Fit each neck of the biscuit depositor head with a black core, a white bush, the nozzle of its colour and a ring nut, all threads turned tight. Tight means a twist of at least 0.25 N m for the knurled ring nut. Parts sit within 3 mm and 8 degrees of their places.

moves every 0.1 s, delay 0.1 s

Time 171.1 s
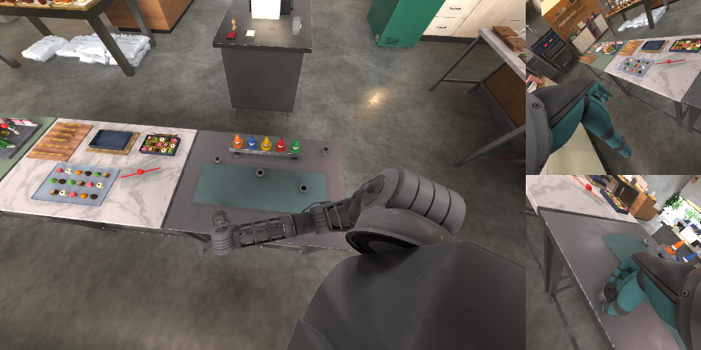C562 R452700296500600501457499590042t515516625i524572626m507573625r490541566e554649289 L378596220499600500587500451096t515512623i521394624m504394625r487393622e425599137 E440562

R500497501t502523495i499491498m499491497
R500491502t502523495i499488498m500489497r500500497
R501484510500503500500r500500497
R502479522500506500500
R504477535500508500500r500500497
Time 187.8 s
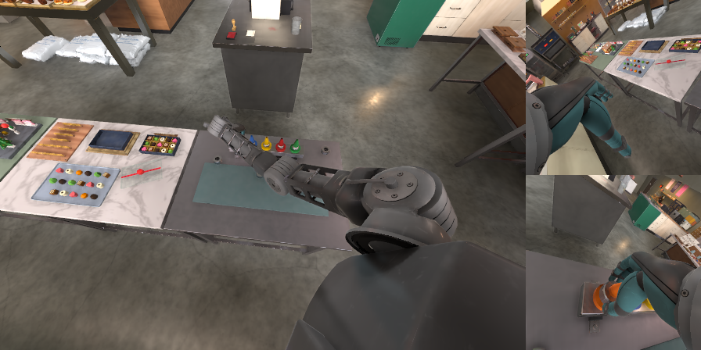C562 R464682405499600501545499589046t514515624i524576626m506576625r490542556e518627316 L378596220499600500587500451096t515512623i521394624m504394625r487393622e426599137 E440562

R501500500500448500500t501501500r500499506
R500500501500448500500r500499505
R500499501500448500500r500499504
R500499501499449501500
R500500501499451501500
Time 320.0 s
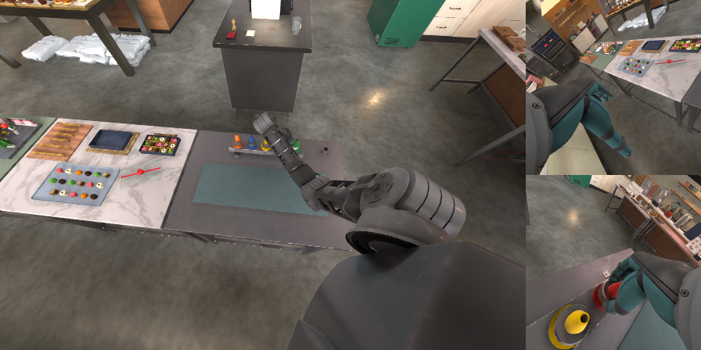C562 R522683399499600501592500539037t515519624i524572625m506572625r490543556e547642309 L378596220499600500587500451096t515512623i521394624m504394625r487393622e425599137 E440562

R500500500500498500500t500510498i499495499m500496499
R500500500500493500500t500499500i500501500m500501500
R500500500500486500500t500497500i500503500m500503500
R500500500500469500500t500496500i500504500m500504500e534506491
R500500501500454500500t500496500i500505500m500505500r500498504
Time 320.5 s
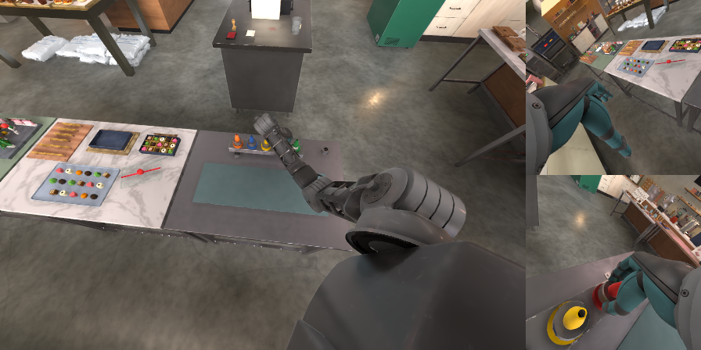C562 R522683399500600501587500548042t515517624i524574625m506574625r490543556e550643308 L378596220499600500587500451096t515512623i521394624m504394625r487393622e426599137 E440562

R501500500500446500500t500498500m500504500r500499505
R500500500500445500500i499502500m500502500r500499505e562494493
R499499500500445500500t500501500r500499506
R500499500500444501500
R500499500500445501500r500499504
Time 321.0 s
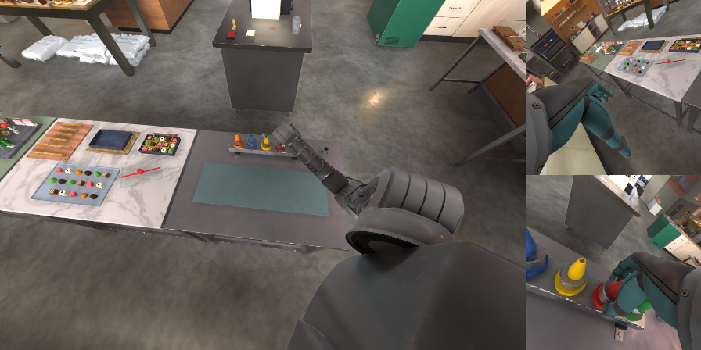C562 R522683398501600501511499599049t515514624i524579625m506579625r490541562e580641304 L378596220500600500587500451096t515512623i521394624m504394625r487393622e425599137 E440562

R501499501500447501500
R500499501499451501500
R500499501499455501500
R500499501499458501500
R501499502500459501500
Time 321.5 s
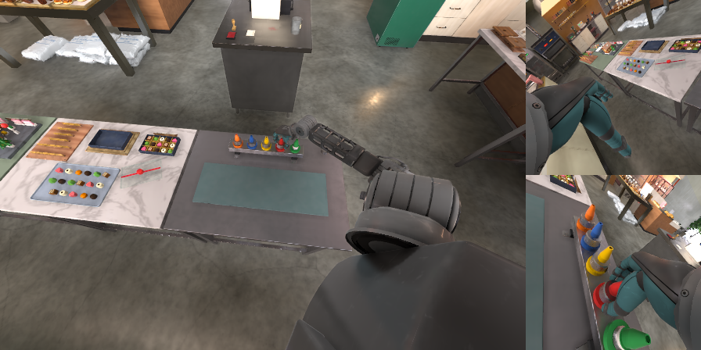C562 R521683398501600501426500567049t515515624i523579625m506579625r490540565e601623317 L378596220500600500587500451096t515512623i521394624m504394625r488393622e425599137 E440562

R501499502500459501500
R500499501499457500500
R499499500499453500500
R499499501500450501500
R499500500500450501500
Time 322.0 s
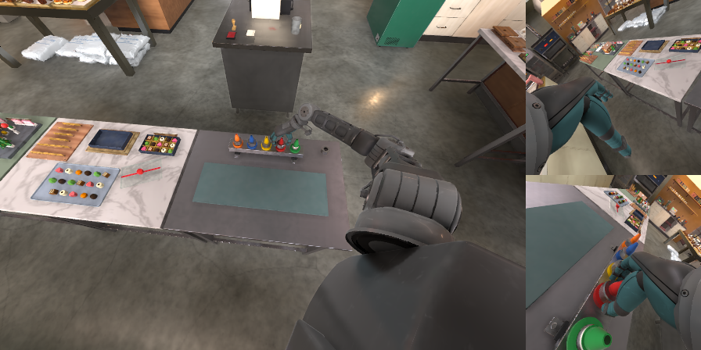C562 R522683398501600501400501493049t515515624i523579625m506578625r490540566e594615331 L378596220499600500587500451096t515512623i521394624m504394625r487393622e425599137 E440562

R500500500500451500500
R500500500500452499500
R500500500500453499500
R500500500500467499500
hold
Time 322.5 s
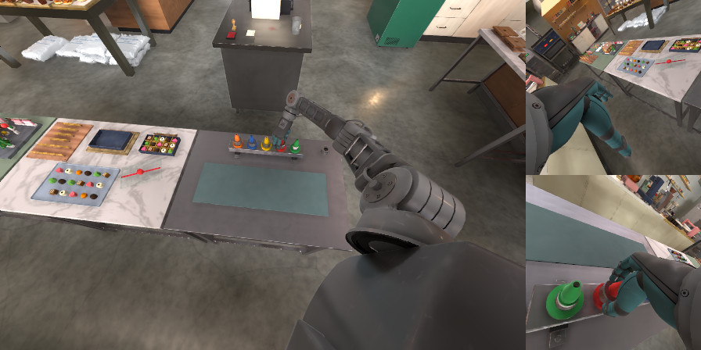C562 R522683399499600501443501418049t515515624i523579625m506578625r490540566e568611343 L378596220499600500587500451096t515512623i521394624m504394625r488393622e425599137 E440562

R501501499
R500501499500500499500
hold
Rt500504500i500497500m500496500
Rt500505500i500495500m500495500
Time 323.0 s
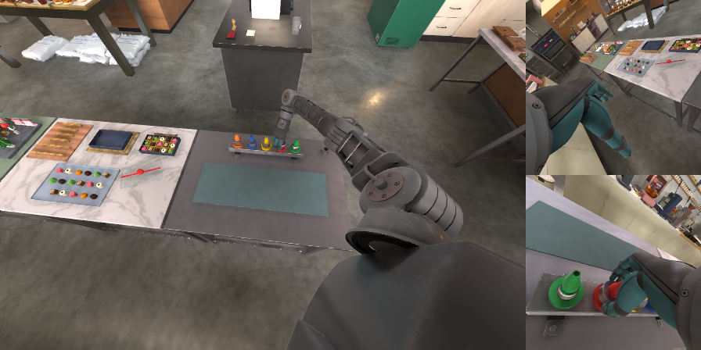C562 R522683399500600501453501412049t515515624i523579625m506578625r490540566e564610344 L378596220499600500587500451096t515512623i521394624m504394625r487393622e425599137 E440562

Rm500495500
R500500500500501500500t499500500i500495500m500495500
Ri500495500m501500500
R500500500500503500500t500502500i500499500m500498500
R500500500500507500500t501514498i500496499m500494498r500500499
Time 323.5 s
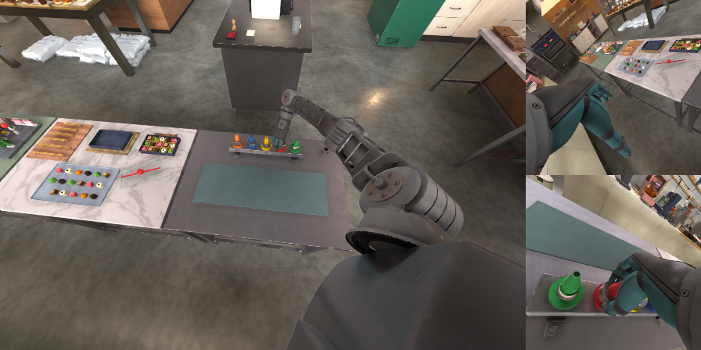C562 R522683398500600501452501412042t515517625i523573626m506574626r490540566e564610344 L378596220499600500587500451096t515512623i521394624m504394625r487393622e425599137 E440562

R500500500500521500500t502522495i499492498m499490497r500500497
R500501500500537500500
R500501500501546500500t502522495i499490498m500489497r500500497
R500500500501549501500t502523494i499489497m500488496r500500497
R500500500500550501500t503526493i498487497m500486495
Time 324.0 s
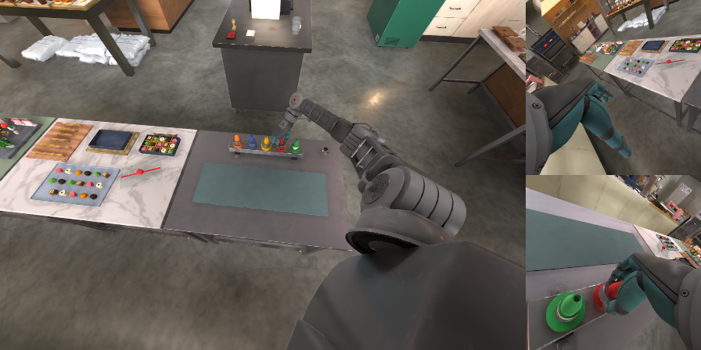C562 R522683398501600502417502444038t515520624i524573625m506573625r490541563e580613339 L378596220500600500587500451096t515512623i521394624m504394625r487393622e425599137 E440562

R500500501500550501500t503528492i498487497m500485495r500500497
R500500501501548500500r500501497
R499500500501545500500e522512471
R499500500501543501500r500501498e508528465
R500500500500543501500e500531466
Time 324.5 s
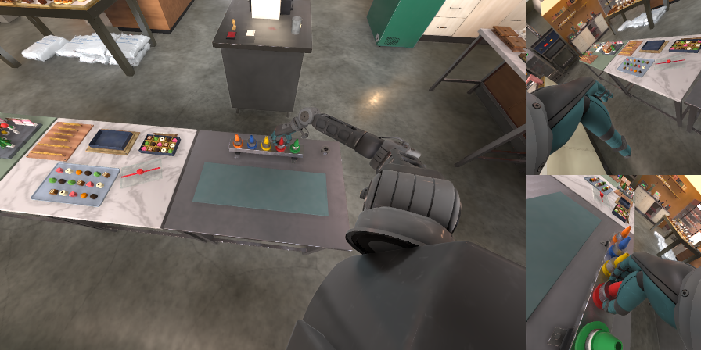C562 R521683398501600501404500529038t515520624i524572625m506573625r490541558e600616325 L378596220500600500587500451096t515512623i521394624m504394625r487393622e425599137 E440562

R500500500500543500500r500501498
R500500501500545500500e482532471
R500500501500548500500
R500500500501551500500
R500500500501551499500
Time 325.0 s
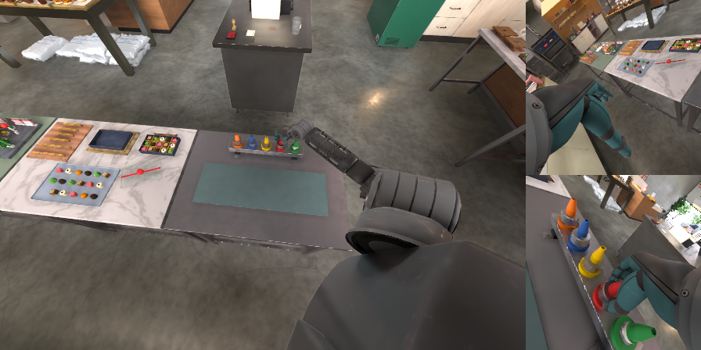C562 R521683398499600501457499590038t516520624i524572625m506573625r490543556e594633308 L378596220499600500587500451096t515512623i521394624m504394625r487393622e425599137 E440562

R500500501500551499500
R500500501500551499500
R500500500500551499500e446509505
R501500500500550499500
R501500500500550499500
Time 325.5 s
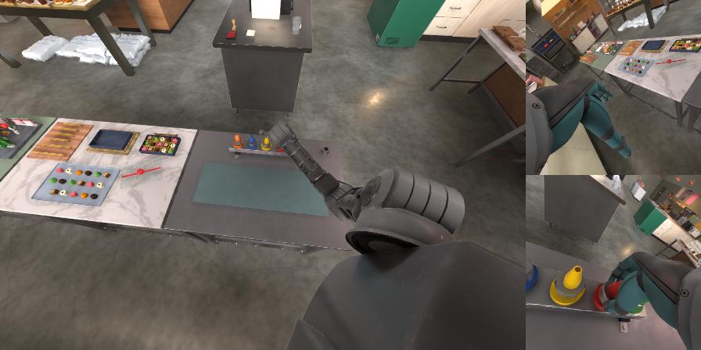C562 R522683399499600501549499587038t516520624i524572625m507573625r490543556e566645303 L378596220499600500587500451096t515512623i521394624m504394625r487393622e426599137 E440562

R501500500500549499500
R500500500500533499500
R500499500500513499500
hold
hold
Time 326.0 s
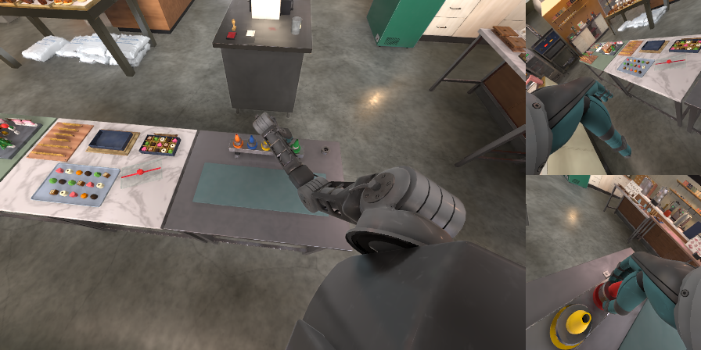C562 R522683399500600501593500538038t516520624i524572625m507573625r490543556e545642308 L378596220499600500587500451096t515512623i521394624m504394625r487393622e426599137 E440562

Rt502524494i498488497m499488496
R501499500500498500500t501510498i499495499m500495498
R501499500500494500500t500499500i500501500m500501500
R501500500500486500500t500497500i500503500m501503500
R500500501500470500500t499496500i500505500m500505500
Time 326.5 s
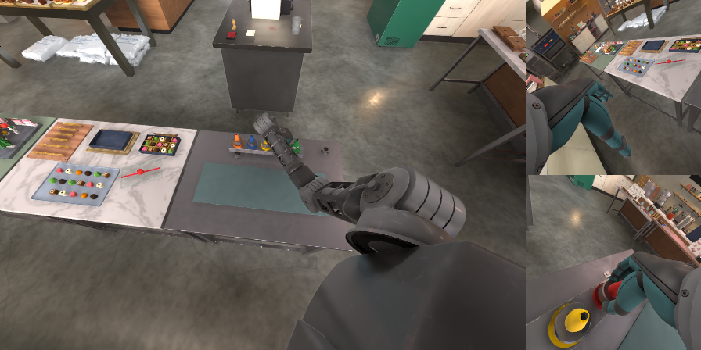C562 R522683399500600501590500544041t517518624i524573625m506574625r490543556e546643308 L378596220499600500587500451096t515512623i521394624m504394625r487393622e425599137 E440562

R500500500500454500500t498496500i500505500m500505500r500499504e551507486
R501500499500446500500i500503500m500503500r500499505
R501500500500444500500t499499500r500499506
R499500500500444500500t500501500r500499506
R499499500500445501500r500499505e560480507
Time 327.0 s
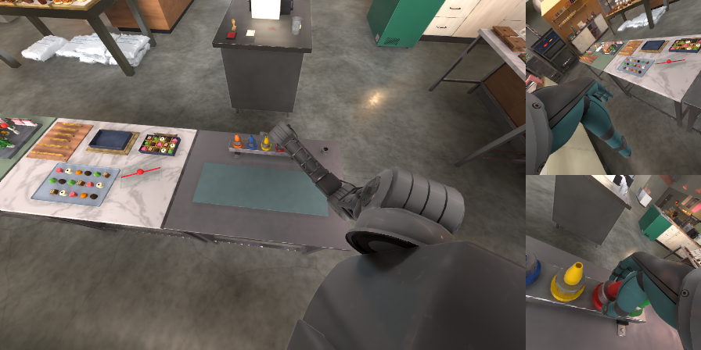C562 R522683399501600501523499597050t515514624i524578625m507579625r490541561e571644302 L378596220500600500587500451096t515512623i521394624m504394625r487393622e425599137 E440562

R500499500499446501500t500501500
R501499501499447501500
R500499501500450501500r500500501
R500499501500453501500
R500500501499456501500e513467531
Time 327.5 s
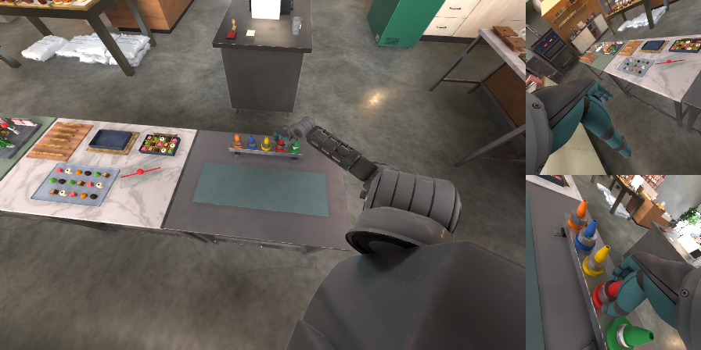C562 R521683398501600502433500574049t515515624i524578625m507579625r490540566e598629312 L378596220500600500587500451096t515512623i521394624m504394625r487393622e425599137 E440562

R500499501499457501500
R500499500499457501500
R500499501499455501500
R499499501500452501500
R499499501500450501500
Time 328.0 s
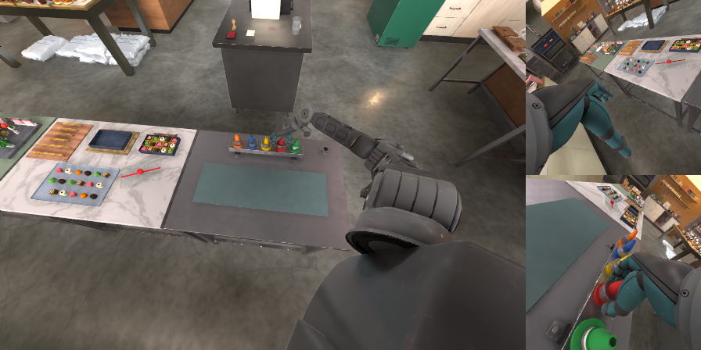C562 R522683398500600501400500501049t515515624i524578625m507579625r490540566e597617327 L378596220499600500587500451096t515512623i521394624m504394625r488393622e425599137 E440562

R500500500500450500500
R500500500500452499500
R500500500500454499500e451488525
R500500500500456499500
R500499501500470499500
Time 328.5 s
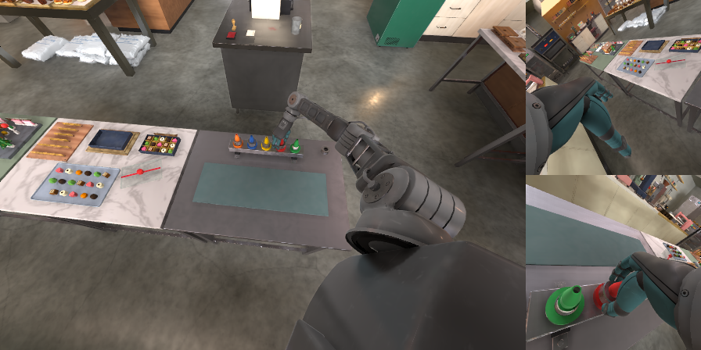C562 R522683399499600502436501423049t515515624i524578625m507579625r490540566e574612341 L378596220499600500587500451096t515512623i521394624m504394625r487393622e425599137 E440562

hold
R501501499500497499500
hold
hold
hold
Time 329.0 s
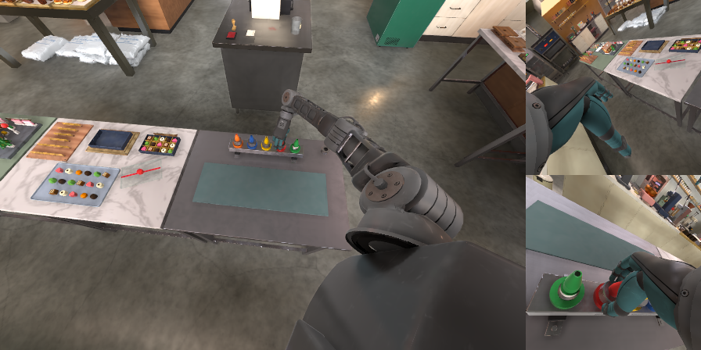C562 R522683399500600501452501412049t515515624i524578625m507579625r490540566e564610344 L378596220499600500587500451096t515512623i521394624m504394625r487393622e425599137 E440562

hold
R500501499500501500500t500505500i500495500m500495500
hold
R500500500500501500500t500505500i500495500m500495500
R499500500500502500500t500499500i500495500m500495500
R499500500500504500500t500501500i499500500m500499500
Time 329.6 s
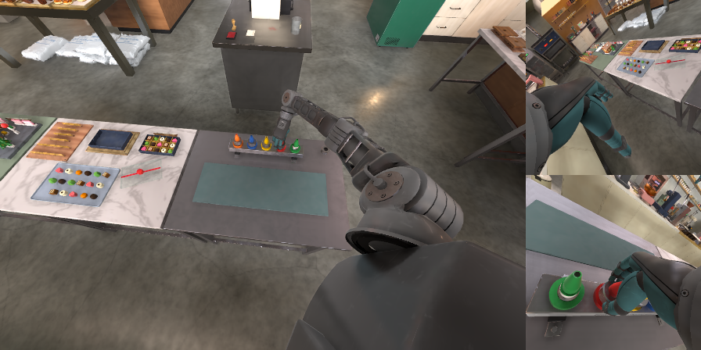C562 R522683398500600501451501413042t515518624i524574625m507575625r490540566e565610344 L378596220499600500587500451096t515512623i521394624m504394625r488393622e425599137 E440562

R500500500500508500500t500511498i499496499m499495498r500500499
R500500500500524500500t501523495i499492498m499492497r500500497
R500501500500540500500t503529492i499488497m499488496
R501500500501547501500r500500497
R500500500501549501500t504528493i498487497m500487496r500500497
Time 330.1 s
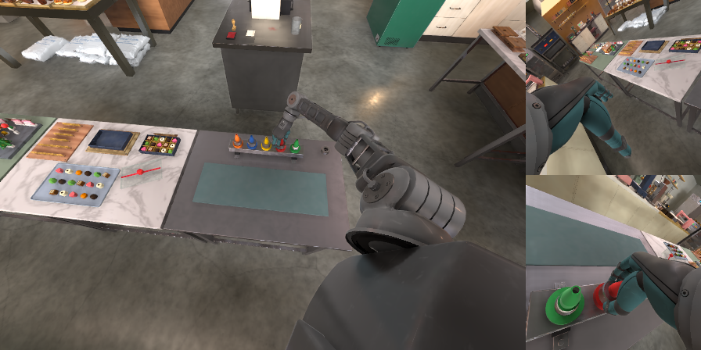C562 R522683398501600501424501435038t514519624i524572625m506573625r490540564e576613340 L378596220500600500587500451096t515512623i521394624m504394625r487393622e425599137 E440562

R500500500500550501500t503527493e548498476
R500500501500550500500r500500497
R500500501501547500500r500500497e533497478
R499500500501543501500e521512473
R500500500501541501500r500501497e509526468
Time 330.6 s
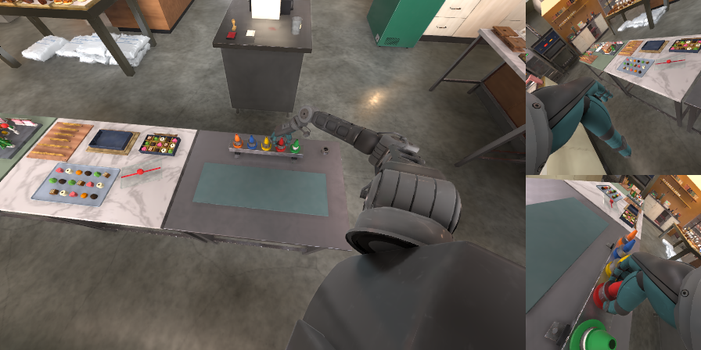C562 R521684398501600501402501518038t515520624i524572625m506573625r490541559e600612329 L378596220500600500587500451096t515512623i521394624m504394625r487393622e425599137 E440562

R500500500500541501500e502529469
R500500500500541500500
R500500500500544500500t504527493r500501499
R500500501500549500500
R500500501501551500500
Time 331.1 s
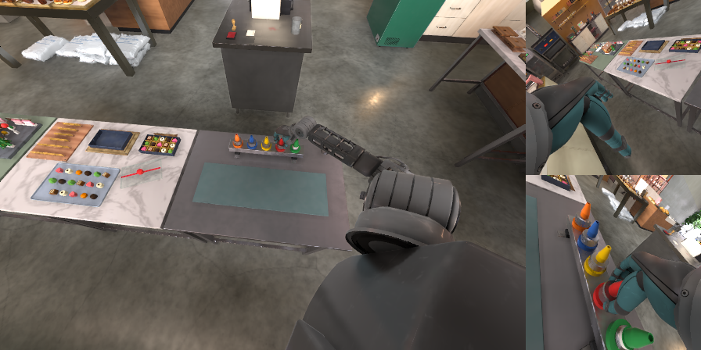C562 R521683398500600501443499582038t514520624i524572625m506573625r490542556e599627313 L378596220499600500587500451096t515512623i521394624m504394625r487393622e425599137 E440562

R500500500501551499500
R501500500500551499500
R501500501500551499500
R501500501500550499500
R501500500500550499500
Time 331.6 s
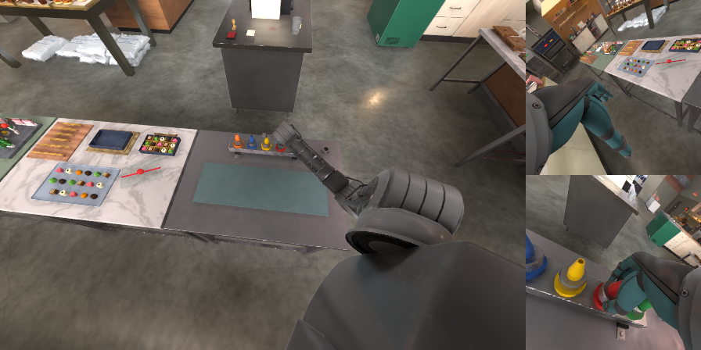C562 R522684399499600501533499594038t516520624i524572625m506573625r490542556e574643304 L378596220499600500587500451096t515512623i521394624m504394625r487393622e425599137 E440562

R501500500500551499500
R501500500500549499500e449491518
R500500500500533499500
R501500500500513499500
hold
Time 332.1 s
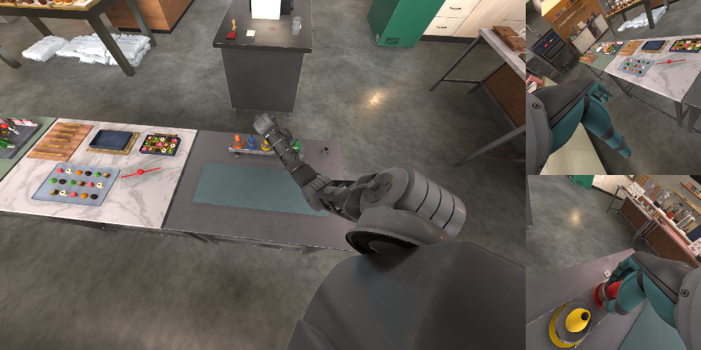C562 R522684399499600501593500538038t515520624i524572625m506573625r490542556e548642310 L378596220499600500587501451096t515512623i521394624m504394625r488393622e426599137 E440562

hold
Rt501523494i499488498m500489497r500501500
R501500500500498500500t500510498i500495499m500495499
R501499500500494500500t500499500i500501500m500501500r500499500
R501500500500486500500t500497500i500503500m500503500r500499500
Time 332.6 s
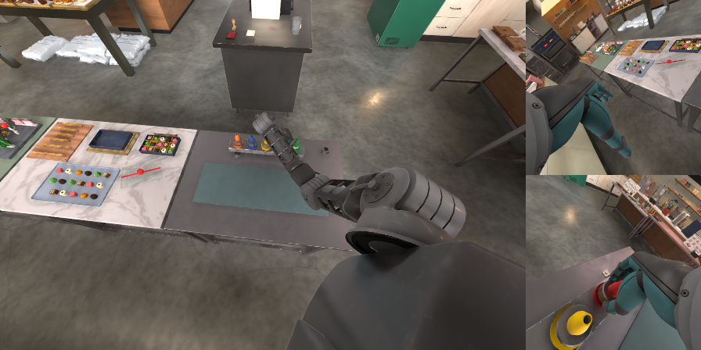C562 R522684399500600501593500537038t516519624i524572625m506573625r490543556e547642310 L378596220499600500587500451096t515512623i521394624m504394625r488393622e425599137 E440562

R500500501500469500500t500496500i499505500m500505500
R500500500500454500500t499497500
R501500499500447500500i500502500e560501487
R500500500500445500500r500499504
R499499501500444501500t499500500i500501500r500499505
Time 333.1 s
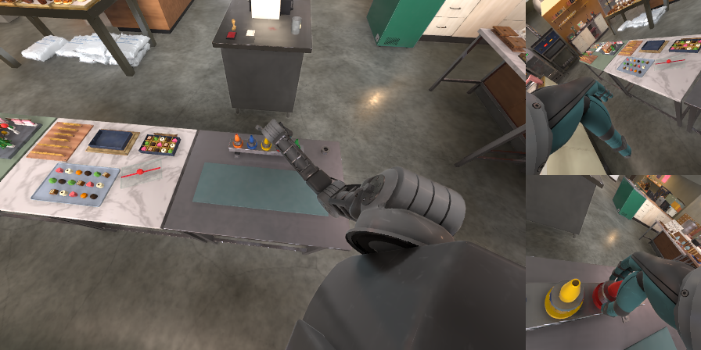C562 R522684399500600501554499584048t516514624i523577625m506578625r490542556e566644305 L378596220500600500587500451096t515512623i521394624m504394625r487393622e425599137 E440562

R499499500500444501500t499501500r500498506e559479505
R500499500500444501500r500499506
R500499500500445501500
R500499501500450501500r500500503
R499499501499455501500r500500502
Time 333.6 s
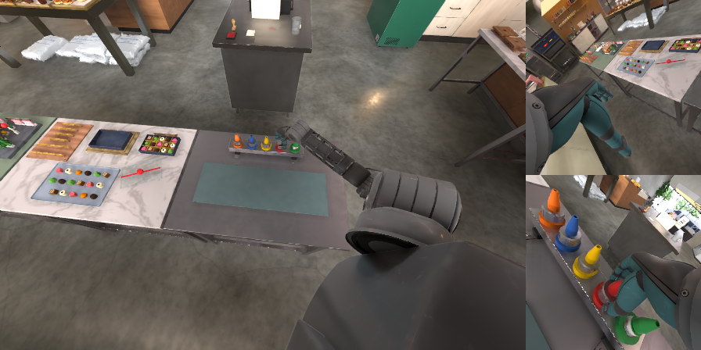C562 R522684398501600501456499590048t515515624i523578625m506578625r490540564e596631310 L378596220500600500587500451096t515512623i521394624m504394625r487393622e425599137 E440562

R499499500499458501500
R500499501499460501500e501475526
R501500501499460501500
R499499501500459501500
R499499500500456501500
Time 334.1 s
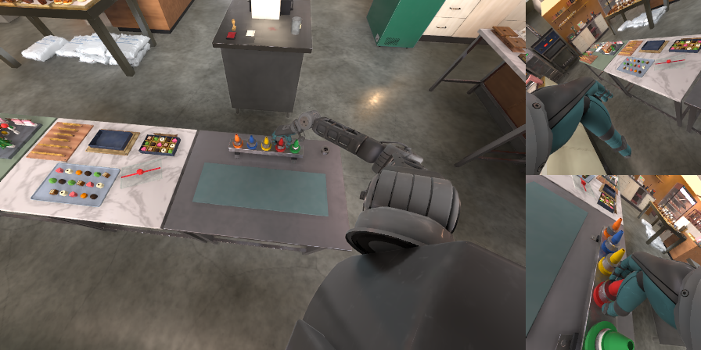C562 R522684398501600501405500532048t515515624i523578625m506578625r490540566e601616325 L378596220499600500587500451096t515512623i521394624m504394625r487393622e425599137 E440562

R499500500500454500500
R499500500500453500500
R500499500500452500500
R500500500499452500500
R500500500500452499500
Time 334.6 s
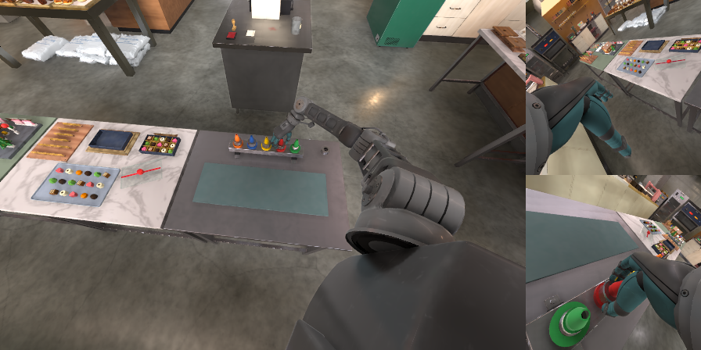C562 R522684398500600502414501450048t515515624i523578625m506578625r490540566e582614338 L378596220499600500587500451096t515512623i521394624m504394625r487393622e425599137 E440562

R500500500500464499500
R500500500500483499500
R501501499
hold
Rt500501500i500499500m500499500
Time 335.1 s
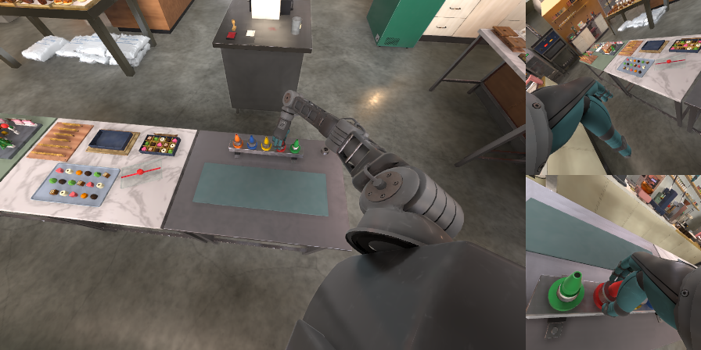C562 R522684399500600501449501414048t515515624i523578625m506578625r490540566e565611344 L378596220499600500587500451096t515512623i521394624m504394625r487393622e425599137 E440562

Rt500505500i500495500m500495500
hold
R500500499500501500500t500505500i500495500m500495500
Rt500499500i500499500m500500499
R500500500500503500500t501512498i500496499m500495498r500500499
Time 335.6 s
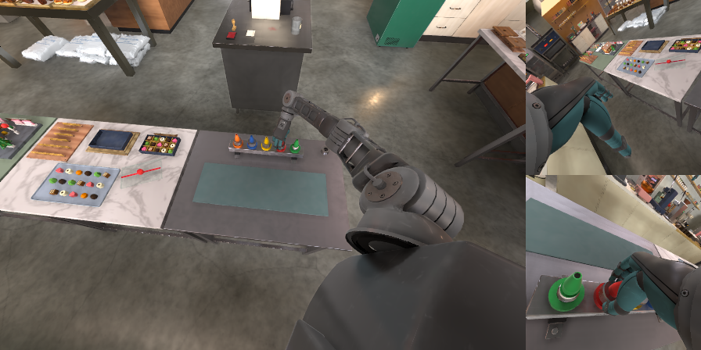C562 R522684398500600502448501415042t515517625i523574625m506574626r490540566e566611343 L378596220499600500587500451096t515512623i521394624m504394625r487393622e425599137 E440562

R500500500500505500500t502524495i499491498m500490497r500500497
R500501500500517500500t503532491i499487497m500486496
R500501500500535500500r500500497
R500501499500546500500t503528492i499487497m499486496r500500497
R500500500500549500500t503528492i498486497m499485496r500500497
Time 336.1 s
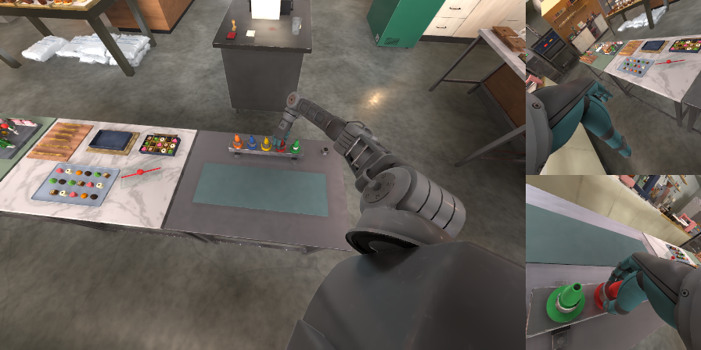C562 R522684398500600501426501432038t515520624i524573625m507573625r490540563e575613340 L378596220499600500587500451096t515512623i521394624m504394625r487393622e426599137 E440562

R499500500501549501500t504530491m499484495r500500497
R499500500501548501500r500500497
R500500501501546501500
R499500501500544500500r500501498e523508475
R499500500500542501500t503528492i498487497m499486496r500501498e508526467
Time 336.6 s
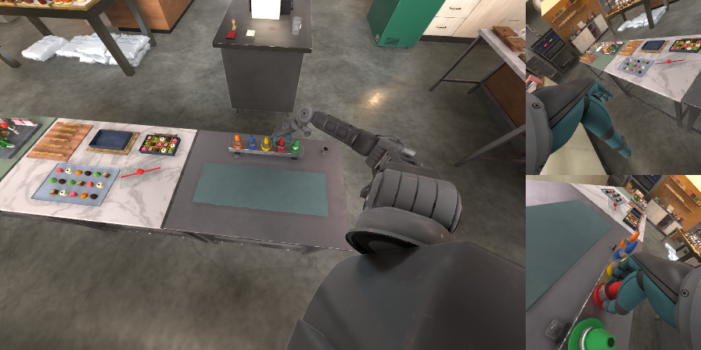C562 R521684398500600501401500514038t515520624i524572625m506573625r490540559e598614328 L378596220500600500587500451096t515512623i521394624m504394625r487393622e425599137 E440562

R499500500500542501500e498535464
R499500501500544500500t502522495i499490498m500489497r500501499
R500500501500545499500t503525493i499488497m500487496e481534470
R500501501501548499500t503529492i499486497m500486496r500502499
R500501501501552500500t502526493i498488497m500487496
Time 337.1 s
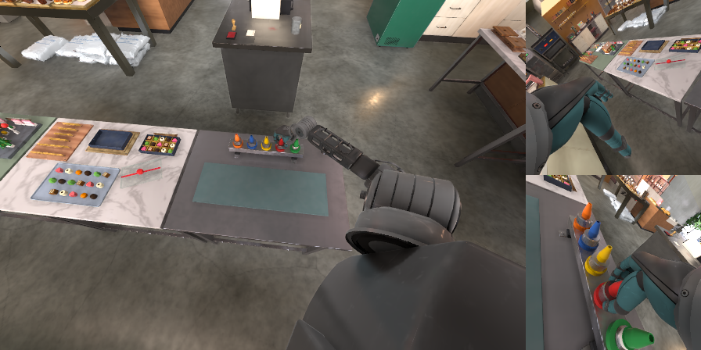C562 R521684398500600501441499581038t516520624i524573625m506573625r490542556e597630311 L378596220499600500587500451096t515512623i521394624m504394625r487393622e425599137 E440562

R501500501500554500500t502529492i498487497m500486496
R501500501500554499500t502530491i498486497m499485495
R501500501500549498500t502527492i498487497m499486496e447514498
R501500501500543499500t502530491i498486497m499485495
R501500500501536499500t503528492
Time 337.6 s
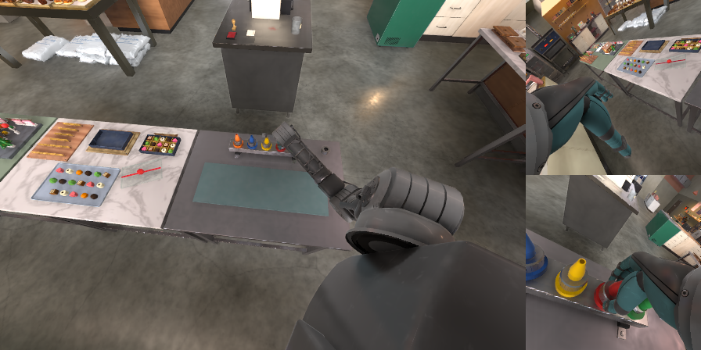C562 R522684399499600501533499595038t515520624i524572625m506573625r490543556e571645301 L378596220499600500587500451096t515512623i521394624m504394625r487393622e426599137 E440562

R502500500501530499500i498487497
R502500500500525499500t505530491i498486497
R502500499499521499500t507530491
R503500499499517499500t509530491m499484495
R503500499500515500500
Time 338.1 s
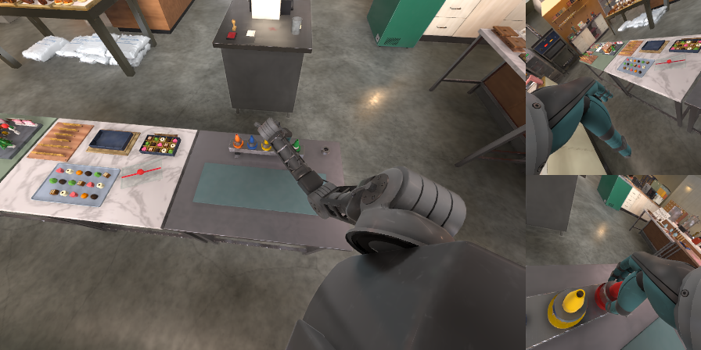C562 R522684399500600502576499564037t509521624i525571625m507574625r490543556e553645304 L378596220499600500587501451096t515512623i521394624m504394625r487393622e426599137 E440562

R503500498500513500500t513530491m499483494
R503500498499512500500
R503500498499511500500
R502500499499511499500t515530491i496487496
R502500499500508499500
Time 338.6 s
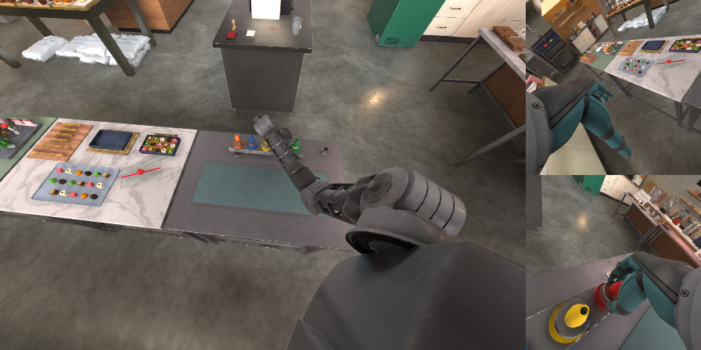C562 R522684399499600502589500546036t509521624i526571625m507573625r490543556e547643306 L378596220499600500587500451096t515512623i521394624m504394625r487393622e426599137 E440562

Rt517530491i495486496m499484495
hold
hold
Rt514531490m499487496
hold
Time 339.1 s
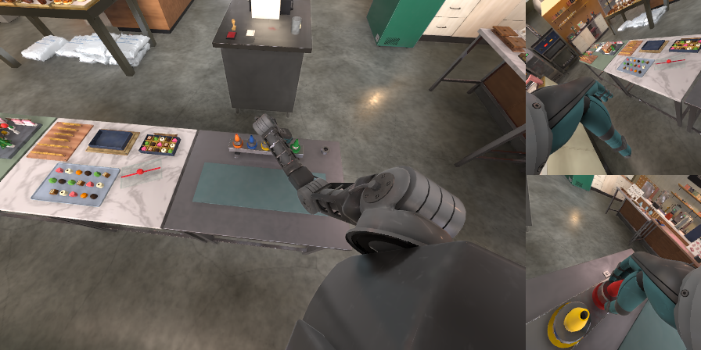C562 R522684398500600502591499541037t512520624i524572625m507571625r490543556e545643307 L378596220499600500587500451096t515512623i521394624m504394625r487393622e425599137 E440562

R500500502500502500500
R500500502500506500500t515531490
R500500502500509501500
R500500502500511501500
R500500502500512500500t517531490
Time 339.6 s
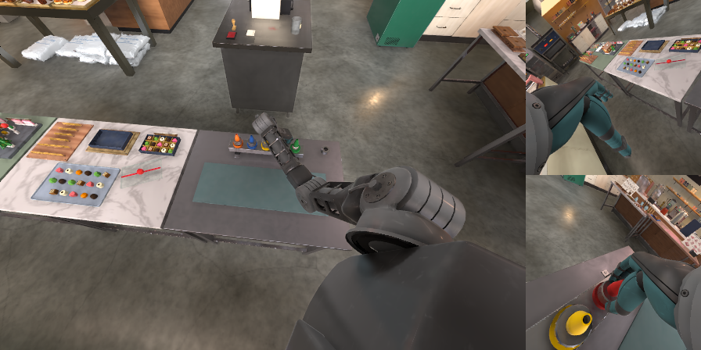C562 R523684398500600501594500533036t511521624i524572625m506572625r490543556e543642308 L378596220499600500587500451096t515512623i521394624m504394625r487393622e425599137 E440562

R499500502500512500500
R500500502500510500500t520531490i497484496
hold
hold
hold
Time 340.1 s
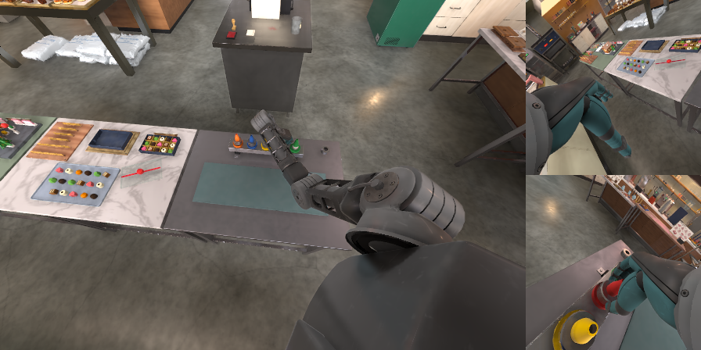C562 R523684398500600501598500520036t510521624i524573625m506571625r490543556e539640310 L378596220499600500587500451096t515512623i521394624m504394625r487393622e425599138 E440562

Rt512519496i498490498m499493498
Rt502503500i500498500m500499500
Rt500498500i500502500m500502500
Rt501496500i500504500m501504500
Rt503492500i500508500m501508500r500499502
Rt505489500i500511500m501512500r500499505
Rt505492500i500506500m500509500r500497506
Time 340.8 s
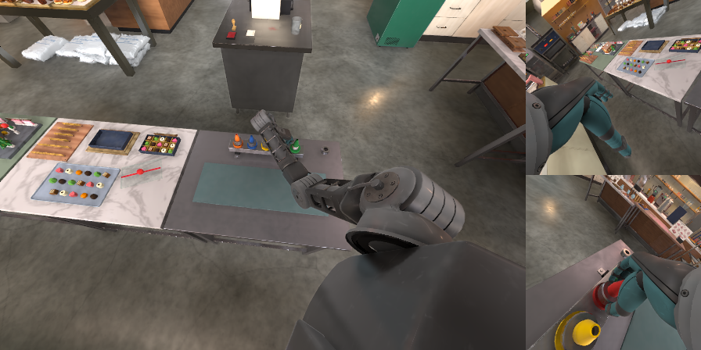C562 R523684399500600501598500519045t510516624i524577625m506575625r490543556e539640311 L378596220499600500587500451096t515512623i521394624m504394625r487393622e425599137 E440562

Rt503497500m500504500r500498507
Rt502501500r500499505
Rm500499500r500500504
hold
R500499500
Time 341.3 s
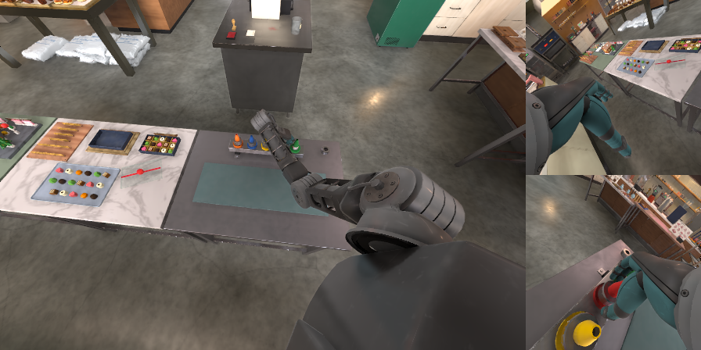C562 R523684399500600501598500519058t515510624i524583625m506583625r490540565e539640311 L378596220499600500587500451096t515512623i521394624m504394625r488393622e425599137 E440562

R500497500e504500502
R500491500
R501482501t500501500
R503470501500498500500e499500500
R510463501500494500500e496502494
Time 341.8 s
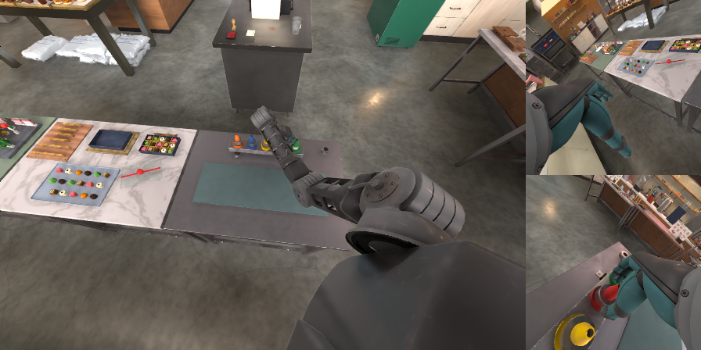C562 R523678399500600501598500519058t515510624i524583625m506583625r490540566e540639312 L378596220499600500587500451096t515512623i521394624m504394625r487393622e425599137 E440562

R523465501500489500500e503507488
R537474501500483500500e521510487
R548486502500478500500e539513486
R553495503500476500500e548512484
R552503502500475500500e549509481
